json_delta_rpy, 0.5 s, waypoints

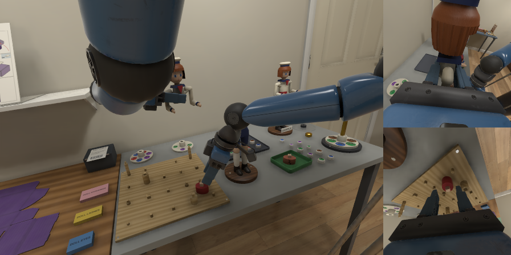R 454 13 805, 31 32 -90, -73 68 -1, 43. L 577 12 1049, -12 -95 -27, -99 13 0, 34. Base. Camera 56 286 1173, 80 -47 -37, -54 -83 -11

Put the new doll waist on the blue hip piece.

{"right": {"position": {"x": 13.3, "y": 14.4, "z": -43.8}}, "left": {"position": {"x": -0.1, "y": 0.1, "z": 0.4}, "rotation": {"roll": -0.1, "pitch": 0.0, "yaw": 0.0}, "grip": 0.26}, "base": {"forward": -0.1, "left": 0.1, "turn_left": 0.0}}
